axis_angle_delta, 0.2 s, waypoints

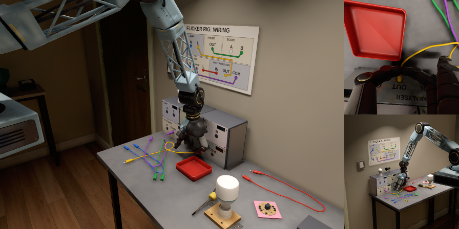R 774 -161 44, 13 -2 -99, 15 99 0, 0, tips 0 -12 160, 30 103 174, 0 8 162, -30 95 176. Base. Camera -19 -688 620, 71 59 -38, 64 -77 -1

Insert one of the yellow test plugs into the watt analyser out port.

position: 0.9 -0.1 -0.1; rotation: -0.14 -0.99 -0.01 1.0; thumb: 0.0 2.1 -1.6; index: 0.0 0.5 -0.3; middle: 0.0 -3.1 -2.6; ring: 0.0 -0.1 0.0
base: 0.0 0.0 0.0
